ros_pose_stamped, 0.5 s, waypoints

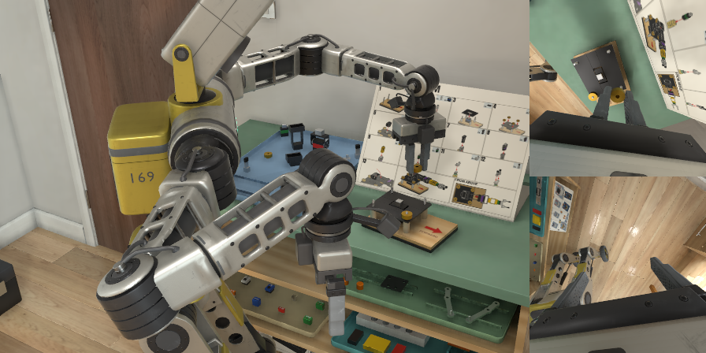R 220 -409 249, 0 0 -100, 0 -100 0, 110. L 528 174 149, 0 0 -100, 98 18 0, 24. Base. Camera 90 -1194 876, 5 88 -46, 99 -9 -6
right_pose: {position: {x: 0.2198, y: -0.4091, z: 0.2491}, orientation: {x: 1.000, y: 0.000, z: 0.000, w: 0.000}}
right_gripper: {position: 0.1100}
left_pose: {position: {x: 0.5282, y: 0.1738, z: 0.1493}, orientation: {x: 0.639, y: 0.769, z: -0.002, w: 0.000}}
left_gripper: {position: 0.0237}
base: {forward: 0.0000, left: 0.0000, turn_left: 0.000}

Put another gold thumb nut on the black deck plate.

right_pose: {position: {x: 0.2197, y: -0.4091, z: 0.2493}, orientation: {x: 1.000, y: 0.000, z: 0.000, w: 0.000}}
left_pose: {position: {x: 0.5465, y: 0.1535, z: 0.1233}, orientation: {x: 0.639, y: 0.769, z: 0.000, w: 0.003}}
left_gripper: {position: 0.0115}
